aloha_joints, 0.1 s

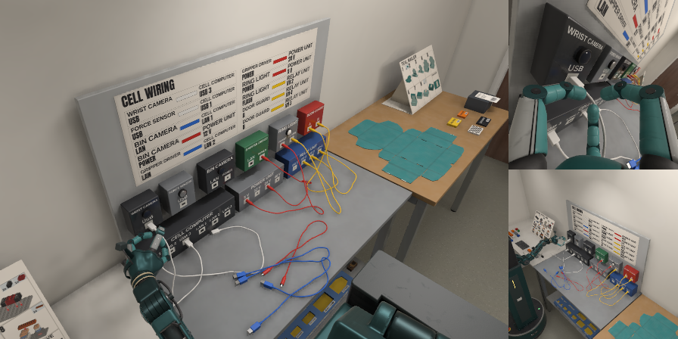R joints 92 40 81 -19 -32 106, -74 -687 185, -79 -62 0, -62 79 0, 24, tips 0 -21 137, 18 10 136, -18 10 136. Torso joints 485. Base. Camera 258 8 976, -58 -54 -61, -69 73 1
[1.603, 0.697, 1.415, -0.332, -0.564, 1.857, 0.17, 0.000, -0.021, 0.137, 0.018, 0.010, 0.136, -0.018, 0.010, 0.136, 0.485, 0.000, 0.000, 0.000]

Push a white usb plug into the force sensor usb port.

[1.602, 0.608, 1.642, -0.281, -0.696, 1.790, 0.15, 0.000, -0.020, 0.137, 0.017, 0.010, 0.136, -0.017, 0.010, 0.136, 0.485, 0.000, 0.000, 0.000]
